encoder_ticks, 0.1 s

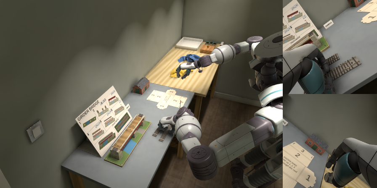R joints 101 95 -90 130 29 -51 66, 609 -499 1023, 30 -16 -94, 94 -12 32, 14, tips 21 41 153, 30 75 154, 5 75 154. L joints 95 42 -96 120 29 -69 78, 645 34 855, 5 -1 -100, -97 23 -5, 8, tips 24 -38 133, 27 -78 135, 9 -54 93. Torso joints 475. Camera 504 1187 1939, 22 -81 -55, -97 -25 -2
3199,3130,1022,3523,2372,1472,2799,14,21,41,153,30,75,154,5,75,154,3126,2525,952,3411,2373,1266,2933,8,24,-38,133,27,-78,135,9,-54,93,475

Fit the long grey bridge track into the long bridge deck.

3199,3130,1022,3523,2373,1472,2799,14,21,41,153,30,75,154,5,75,154,3126,2525,951,3410,2373,1268,2933,7,24,-40,133,27,-77,136,9,-55,93,475
